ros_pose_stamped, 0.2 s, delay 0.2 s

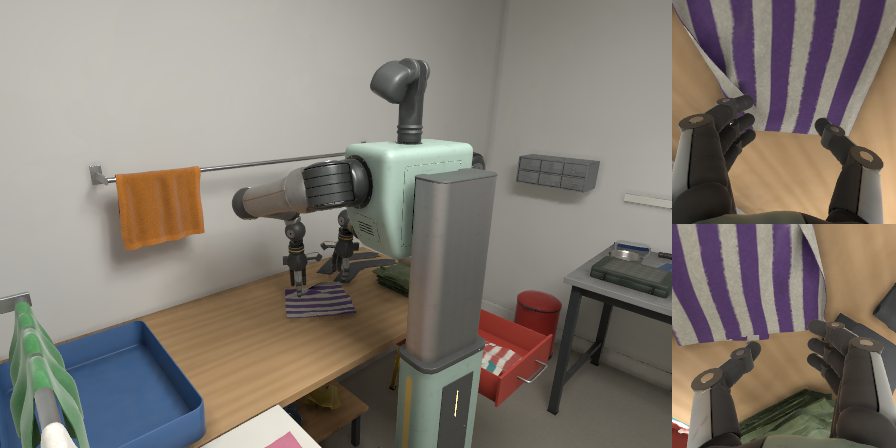R 517 -113 874, 12 2 -99, 93 -35 10, 55, tips 0 -37 145, 23 35 147, 0 36 146, -23 35 147. L 546 69 846, 1 -4 -100, -89 45 -2, 71, tips 0 46 145, 23 -42 147, 0 -42 147, -23 -42 146. Base. Camera -720 741 1550, 79 -53 -30, -55 -83 1
right_pose: {position: {x: 0.5166, y: -0.1127, z: 0.8738}, orientation: {x: 0.821, y: 0.568, z: 0.056, w: 0.024}}
right_gripper: {position: 0.0545}
right_thumb: {thumb_x: 0.0000, thumb_y: -0.0366, thumb_z: 0.1448}
right_index: {index_x: 0.0230, index_y: 0.0354, index_z: 0.1467}
right_middle: {middle_x: 0.0000, middle_y: 0.0356, middle_z: 0.1464}
right_ring: {ring_x: -0.0230, ring_y: 0.0354, ring_z: 0.1468}
left_pose: {position: {x: 0.5455, y: 0.0691, z: 0.8456}, orientation: {x: 0.524, y: -0.851, z: 0.020, w: 0.008}}
left_gripper: {position: 0.0708}
left_thumb: {thumb_x: 0.0000, thumb_y: 0.0462, thumb_z: 0.1449}
left_index: {index_x: 0.0230, index_y: -0.0424, index_z: 0.1468}
left_middle: {middle_x: 0.0000, middle_y: -0.0423, middle_z: 0.1467}
left_ring: {ring_x: -0.0230, ring_y: -0.0421, ring_z: 0.1464}
base: {forward: 0.0000, left: 0.0000, turn_left: 0.000}

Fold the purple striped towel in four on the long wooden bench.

right_pose: {position: {x: 0.5374, y: -0.1137, z: 0.8520}, orientation: {x: 0.817, y: 0.575, z: 0.041, w: 0.010}}
right_gripper: {position: 0.0495}
right_thumb: {thumb_x: 0.0000, thumb_y: -0.0329, thumb_z: 0.1447}
right_index: {index_x: 0.0230, index_y: 0.0325, index_z: 0.1467}
right_middle: {middle_x: 0.0000, middle_y: 0.0337, middle_z: 0.1461}
right_ring: {ring_x: -0.0230, ring_y: 0.0324, ring_z: 0.1468}
left_pose: {position: {x: 0.5919, y: 0.0610, z: 0.8380}, orientation: {x: 0.524, y: -0.851, z: 0.025, w: 0.012}}
left_gripper: {position: 0.0570}
left_thumb: {thumb_x: 0.0000, thumb_y: 0.0384, thumb_z: 0.1449}
left_index: {index_x: 0.0230, index_y: -0.0346, index_z: 0.1468}
left_middle: {middle_x: 0.0000, middle_y: -0.0345, middle_z: 0.1467}
left_ring: {ring_x: -0.0230, ring_y: -0.0344, ring_z: 0.1464}
base: {forward: 0.0000, left: 0.0001, turn_left: 0.001}
